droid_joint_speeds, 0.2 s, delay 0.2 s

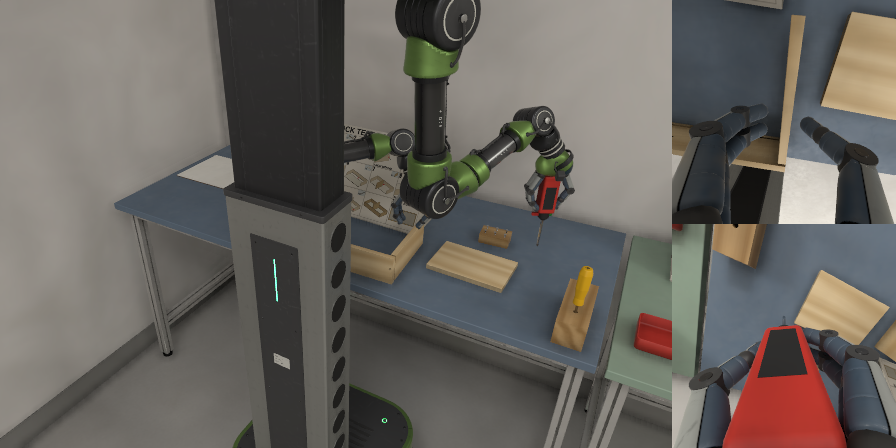R joints 26 -3 115 -24 -79 -145, 431 -439 234, 0 -1 -100, -45 89 0, 35, tips 0 -26 144, 12 26 146, -12 26 146. L joints -47 -2 98 23 -71 136, 333 -100 134, -1 10 -99, 3 -99 -10, 36, tips 0 27 145, 12 -26 146, -12 -26 146. Torso joints 757. Base. Camera -930 -599 905, 74 44 -50, 51 -86 -1

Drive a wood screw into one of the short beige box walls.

[-0.48, 0.19, -0.33, 0.07, 0.19, -0.08, 0.84, 0.000, 0.000, 0.000, 0.000, 0.000, 0.000, 0.000, 0.000, 0.000, 0.00, 0.00, 0.00, 0.00, 0.00, 0.00, 0.72, 0.000, 0.000, 0.000, 0.000, 0.000, 0.000, 0.000, 0.000, 0.000, 0.000, 0.000, 0.000, 0.00]
